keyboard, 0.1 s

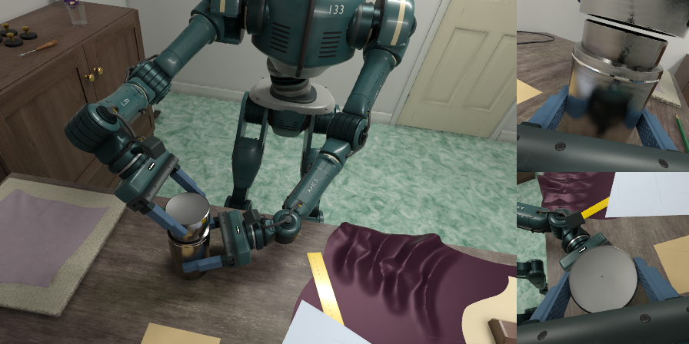R -85 443 382, 70 69 -16, -22 0 -97, 79. L -95 551 379, -96 10 -24, -25 -1 97, 79. Camera 613, 6 66 75, 100 -9 0

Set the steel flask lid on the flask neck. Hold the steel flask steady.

R> f2 x10 L> x10
